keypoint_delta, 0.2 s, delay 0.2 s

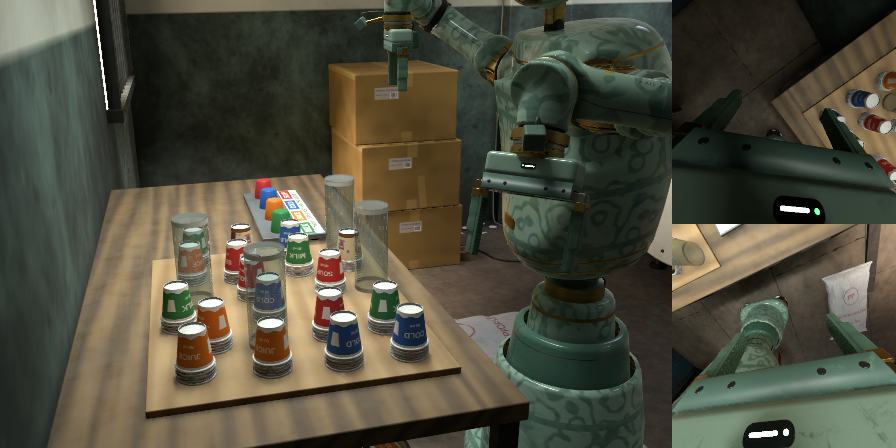R 139 193 1614, 0 100 0, -10 0 100, 110. L 220 306 792, -19 94 -29, -83 0 56, 110. Base. Camera 519, -1 31 95, 100 2 0

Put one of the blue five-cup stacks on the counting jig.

R500500500 L500500500 B513492483
